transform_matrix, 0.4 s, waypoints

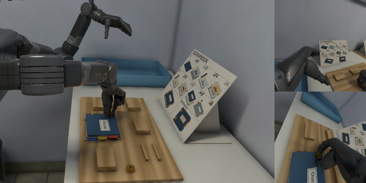R 497 -79 48, 0 -1 -100, 45 89 -1, 33, tips 15 23 125, 24 70 125, 6 71 125, -10 40 66, -21 40 59. L 548 283 293, 21 -72 -65, -96 -3 -28, 96, tips 15 12 123, 21 -106 124, 4 -106 125, -13 -107 122, -28 -104 102. Base. Camera 405 -1064 521, 18 92 -36, 98 -16 10
right matrix: -0.894 0.449 -0.002 0.497 0.449 0.894 -0.009 -0.079 -0.002 -0.009 -1.000 0.048; gripper: 0.033; thumb: 0.015 0.023 0.125; index: 0.024 0.070 0.125; middle: 0.006 0.071 0.125; ring: -0.010 0.040 0.066; little: -0.021 0.040 0.059
left matrix: -0.182 -0.960 0.214 0.548 -0.688 -0.031 -0.725 0.283 0.702 -0.279 -0.655 0.293; gripper: 0.096; thumb: 0.015 0.012 0.123; index: 0.021 -0.106 0.124; middle: 0.004 -0.106 0.125; ring: -0.013 -0.107 0.122; little: -0.028 -0.104 0.102
base: 0.000 0.000 0.000

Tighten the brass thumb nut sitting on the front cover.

right matrix: -0.969 -0.247 0.002 0.496 -0.247 0.969 -0.002 -0.081 -0.002 -0.003 -1.000 0.047; little: -0.021 0.039 0.060
left matrix: -0.182 -0.960 0.214 0.548 -0.688 -0.031 -0.725 0.282 0.703 -0.279 -0.655 0.292
